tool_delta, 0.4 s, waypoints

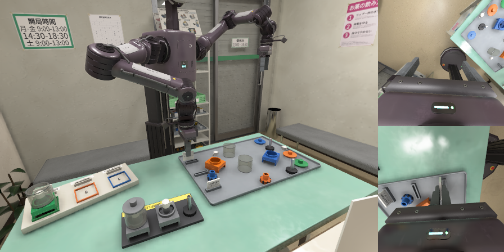R -23 388 704, 0 100 0, -31 0 95, 4. L 434 76 1105, 0 100 0, -53 0 -85, 110. Base. Camera 452, -2 35 94, 100 5 0

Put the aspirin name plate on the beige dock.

R639501471500500487496 L499501499500500500500 B500500500
